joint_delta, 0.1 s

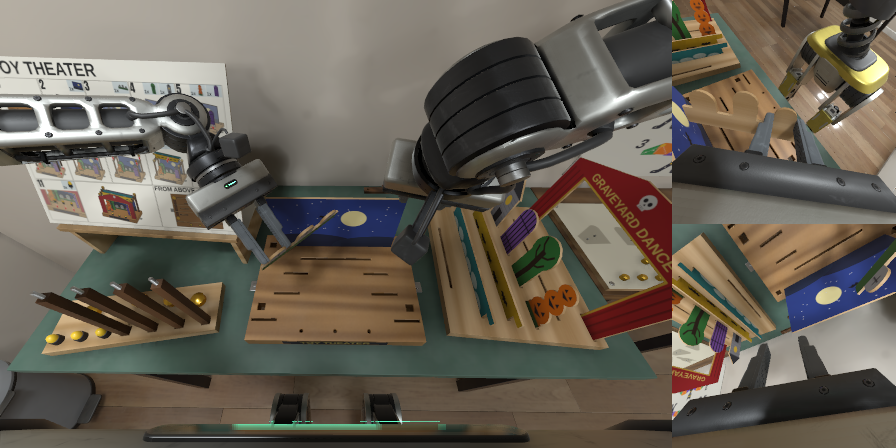R joints 116 33 -105 138 -103 89 -60, 363 -124 271, 50 -15 -86, 29 96 0, 40. L joints 93 48 -107 106 -40 71 -94, 316 96 210, -54 -54 -65, -70 71 0, 29. Torso joints 422. Base. Head 0 52. Camera 115 0 528, 61 0 -79, 0 -100 0

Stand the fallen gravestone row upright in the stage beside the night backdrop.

R493501502531427440397500 L501500501501501500501473 B500500500
